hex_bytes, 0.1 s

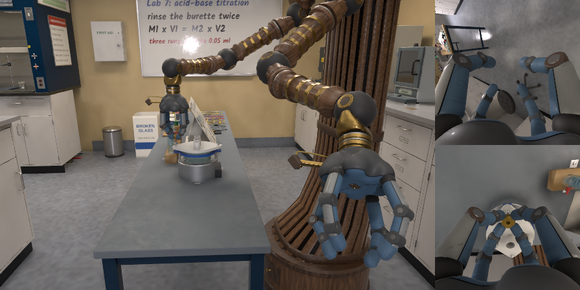R -188 333 1301, 0 100 0, 74 0 67, 22, tips 0 -20 179, 22 0 178, 0 22 179, -20 0 178. L 221 304 431, -22 67 -71, -62 46 64, 70, tips 0 45 179, 45 0 179, 0 -45 179, -45 0 179. Base. Camera 522, 0 28 96, 100 1 0

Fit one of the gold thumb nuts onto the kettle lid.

8007FA821800800800F67800800800800800800800800800800800800800800800800800800A41800800800800800800800800800800800800800800800
